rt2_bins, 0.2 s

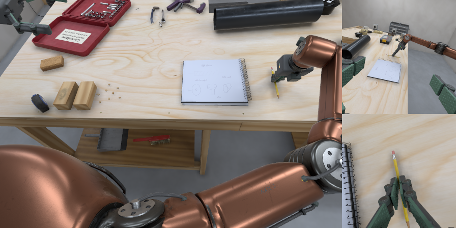R 669 -665 35, 45 0 -89, 0 -100 0, 5. L 601 70 395, 5 -97 -23, -100 -3 -7, 138. Camera 56 -331 689, 55 12 -83, 7 -99 -10

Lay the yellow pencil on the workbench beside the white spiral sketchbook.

0 129 128 124 128 128 128 254 128 128 128 128 128 128 0
